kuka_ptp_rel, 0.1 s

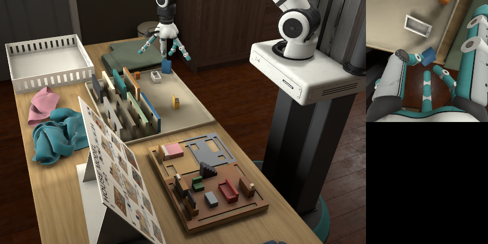R joints 58 41 98 1 42 69, 359 -466 102, 0 2 -100, -61 -79 -1, 30, tips 0 -25 145, 109 -35 132, 13 18 145, -13 19 145, -111 -36 131. Torso joints 683. Base. Camera 920 954 867, -34 -73 -60, -92 40 3

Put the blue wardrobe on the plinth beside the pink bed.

PTP_REL {A1 0.11, A2 0.27, A3 -0.22, A4 -0.01, A5 -0.05, A6 -0.10}
GRIP(24.1)
SET_index({index_x -2.4, index_y 1.0, index_z 1.3})
